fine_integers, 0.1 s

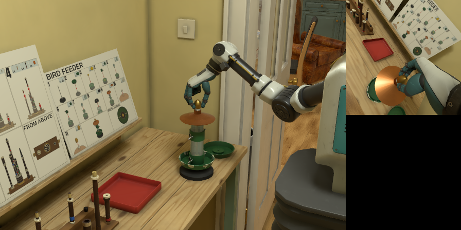R 575 -425 1049, -1 0 -100, 89 46 -1, 19, tips 15 29 124, 24 62 125, 6 63 125, -10 43 56, -22 42 51. Base. Camera -52 1034 1623, 42 -83 -36, -89 -45 0
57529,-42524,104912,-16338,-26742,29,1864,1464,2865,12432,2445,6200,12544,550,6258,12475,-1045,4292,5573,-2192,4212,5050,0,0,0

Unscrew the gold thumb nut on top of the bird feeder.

57714,-42723,105211,-11204,-29307,-73,345,1448,4942,11777,2139,5079,12139,564,5410,12149,-1069,4321,5567,-2146,4212,5036,-6,-14,-2
